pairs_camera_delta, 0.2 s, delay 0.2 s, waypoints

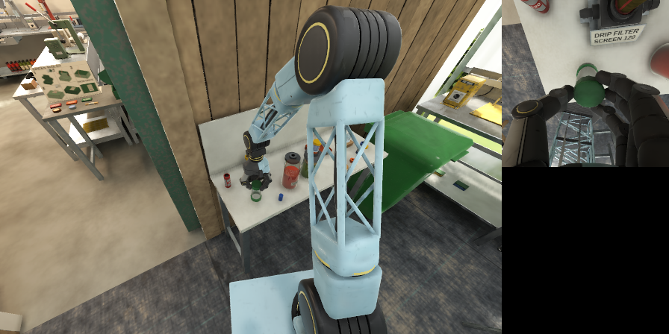R 22 85 942, 0 70 72, 94 -25 24, 47, tips 0 -29 176, 30 25 178, 0 41 178, -30 21 177. Camera 877, 0 -70 -72

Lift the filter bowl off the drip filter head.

position x=+0 y=+13 z=+16 rotation rx=+0.4 ry=+10.8 rz=+11.1 grip=-15 thumb thumb_x=+0 thumb_y=+16 thumb_z=-5 index index_x=+0 index_y=-8 index_z=-2 middle middle_x=+0 middle_y=-11 middle_z=-2 ring ring_x=+0 ring_y=-5 ring_z=-2
